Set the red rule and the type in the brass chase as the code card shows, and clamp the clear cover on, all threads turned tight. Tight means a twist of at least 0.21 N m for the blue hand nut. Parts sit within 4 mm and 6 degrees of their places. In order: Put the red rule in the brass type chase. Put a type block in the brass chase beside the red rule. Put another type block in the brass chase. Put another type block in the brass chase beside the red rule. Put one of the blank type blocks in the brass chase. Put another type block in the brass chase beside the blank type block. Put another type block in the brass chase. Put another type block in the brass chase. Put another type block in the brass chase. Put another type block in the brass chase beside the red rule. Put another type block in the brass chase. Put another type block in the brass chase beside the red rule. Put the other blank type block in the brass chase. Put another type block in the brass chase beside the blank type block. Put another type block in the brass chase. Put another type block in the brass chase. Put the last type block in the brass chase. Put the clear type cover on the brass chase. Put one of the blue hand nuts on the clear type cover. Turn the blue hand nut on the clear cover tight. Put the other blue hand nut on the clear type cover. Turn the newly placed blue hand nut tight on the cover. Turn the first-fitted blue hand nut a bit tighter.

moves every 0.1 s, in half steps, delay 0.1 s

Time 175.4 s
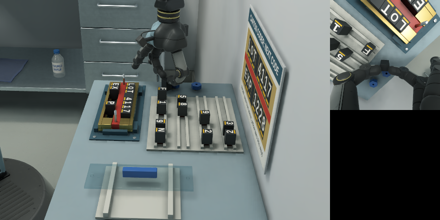C531 R505631511500600500441500580017t500478658i530618662m500518659r470618662e441481563

R453428445500466506500t500505498i500492505m500493497r500492505
R430466415501448507500i500492505m500492497r500492505
R416492401503438509500i500492505r500492505
R413498398504438510500i500492505r500492505
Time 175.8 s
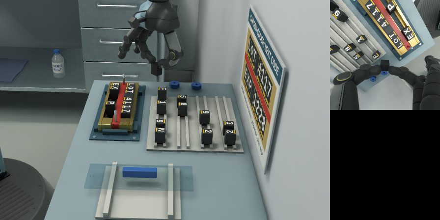C531 R496617501498600499423499564016t500479658i530608669m500518660r470608669e434468556

R413500401504438510500i500492505r500492505
R417500402503440509500i500493504r500493504
R427506415504448507500e496492440
R439510431504458507500e506508466
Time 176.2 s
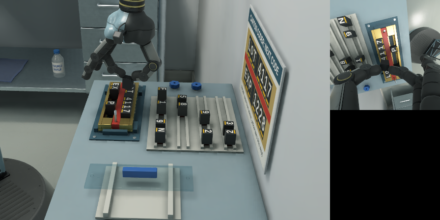C531 R478617480492600500403493524016t500479658i530599675m500518660r470599675e432462537

R464522460503472506500e520524492
R485528481500488503500e520526500
R496522496e513518502
Re504506502
